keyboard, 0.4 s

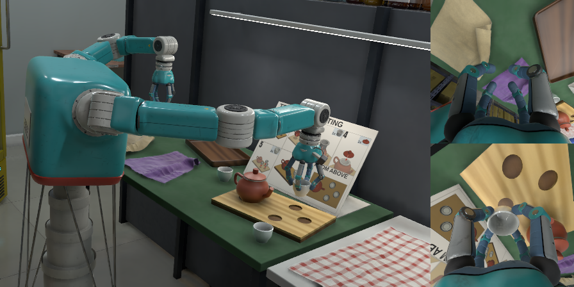R 302 533 1370, -1 100 0, -88 -1 48, 45, tips 0 -27 123, 30 0 123, 0 31 123, -29 0 123. L -164 446 1866, -1 100 -1, 77 1 64, 34, tips 0 24 123, 24 0 123, 0 -24 123, -24 0 123. Base. Camera 628, 3 30 95, 100 -9 0

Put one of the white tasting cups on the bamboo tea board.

R> a2 f40 w1 x15 L> a2 r1 w1 x1 B -3 0 0.3
